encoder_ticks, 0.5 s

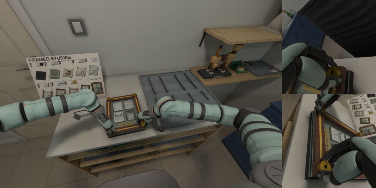R joints 44 53 -58 120 70 -63 31, 389 -92 56, -1 0 -100, 53 85 -1, 16, tips 12 25 104, 21 53 106, 6 55 105. L joints 72 45 -83 92 140 -78 -67, 385 89 55, 0 -1 -100, 73 69 0, 16, tips 15 -25 105, 21 -53 105, 5 -54 105. Torso joints 310. Base. Head -12 42. Camera 107 -16 591, 68 -15 -72, -20 -98 1
2543,2651,1386,3412,2844,1331,2402,16,12,25,104,21,53,106,6,55,105,2863,2564,1103,3091,3639,1166,1282,16,15,-25,105,21,-53,105,5,-54,105,310,0,0,2048,1917,2531

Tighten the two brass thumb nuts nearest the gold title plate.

2426,2439,1452,3480,2627,717,3257,1,14,43,98,19,43,103,5,45,101,2950,2387,1043,2955,3753,746,991,1,14,-43,99,19,-43,102,5,-44,102,310,0,0,2048,1917,2531
